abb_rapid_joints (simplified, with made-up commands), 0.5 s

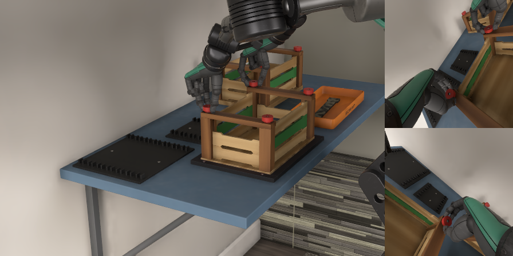R joints 75 47 -94 104 40 -59 69, 518 -129 153, -1 1 -100, 100 7 -1, 17, tips 12 31 123, 25 63 125, 6 63 124, -10 43 56, -22 42 51. L joints 84 48 -105 101 55 -40 42, 519 120 153, 0 1 -100, -88 48 0, 18, tips 16 -29 124, 23 -62 125, 6 -62 125, -10 -42 57, -22 -42 51. Torso joints 353. Base. Camera -284 1435 667, 51 -79 -35, -84 -54 -3
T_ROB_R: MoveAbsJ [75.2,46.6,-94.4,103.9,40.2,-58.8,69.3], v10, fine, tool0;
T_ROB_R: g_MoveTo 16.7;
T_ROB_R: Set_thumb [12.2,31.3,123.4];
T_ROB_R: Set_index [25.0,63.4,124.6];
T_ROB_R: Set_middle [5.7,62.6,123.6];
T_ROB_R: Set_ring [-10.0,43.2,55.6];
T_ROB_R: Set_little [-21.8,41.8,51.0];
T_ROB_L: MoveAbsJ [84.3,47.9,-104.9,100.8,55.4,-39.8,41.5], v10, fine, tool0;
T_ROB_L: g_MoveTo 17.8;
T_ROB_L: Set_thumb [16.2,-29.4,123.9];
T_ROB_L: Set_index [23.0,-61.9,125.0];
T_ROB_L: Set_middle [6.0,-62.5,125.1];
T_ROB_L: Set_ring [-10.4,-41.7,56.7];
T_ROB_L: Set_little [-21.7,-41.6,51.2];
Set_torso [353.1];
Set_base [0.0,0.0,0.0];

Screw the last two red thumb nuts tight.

T_ROB_R: MoveAbsJ [72.6,34.6,-90.8,97.5,36.2,-87.5,102.6], v100, fine, tool0;
T_ROB_R: g_MoveTo 1.6;
T_ROB_R: Set_thumb [22.2,64.3,108.4];
T_ROB_R: Set_index [21.3,46.8,118.5];
T_ROB_R: Set_middle [5.7,48.6,117.6];
T_ROB_R: Set_ring [-10.3,42.7,55.6];
T_ROB_R: Set_little [-21.2,41.1,51.2];
T_ROB_L: MoveAbsJ [82.1,45.4,-100.7,85.8,107.0,-39.6,-38.0], v150, fine, tool0;
T_ROB_L: g_MoveTo 2.5;
T_ROB_L: Set_thumb [16.1,-61.5,110.9];
T_ROB_L: Set_index [21.0,-46.3,119.0];
T_ROB_L: Set_middle [5.7,-46.8,117.4];
T_ROB_L: Set_ring [-10.4,-42.7,55.8];
T_ROB_L: Set_little [-21.3,-41.7,51.2];
